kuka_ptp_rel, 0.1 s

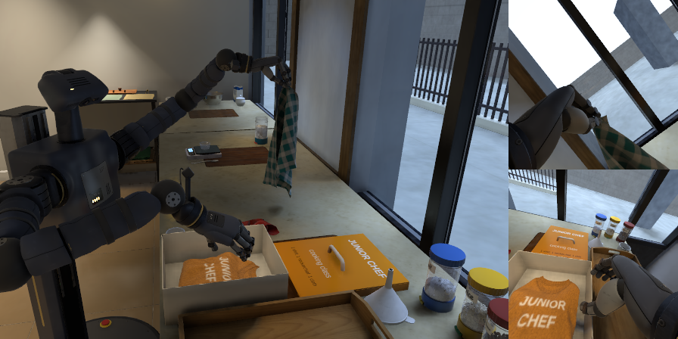R joints 93 56 -80 103 82 -57 49, 593 -176 194, 2 38 -92, 99 14 8, 59, tips 15 9 125, 21 83 125, 4 84 125, -12 85 122, -28 86 109. L joints 132 58 -93 89 56 -66 47, 632 389 511, 65 17 -74, -71 -19 -67, 0, tips 15 -39 125, 21 -50 126, 4 -48 126, -12 -47 122, -28 -49 109. Torso joints 560. Base. Camera 832 -966 707, -21 91 -35, 97 23 1

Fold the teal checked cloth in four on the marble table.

R: PTP_REL {A1 -0.80, A2 1.54, A3 0.50, A4 0.88, A5 0.28, A6 1.30, A7 1.93}
R: GRIP(59.1)
R: SET_ring({ring_x 0.0, ring_y -1.4, ring_z 0.0})
R: SET_little({little_x 0.0, little_y -1.3, little_z 0.1})
L: PTP_REL {A1 0.49, A2 1.32, A3 0.30, A4 1.07, A5 -0.18, A6 -0.90, A7 -0.25}
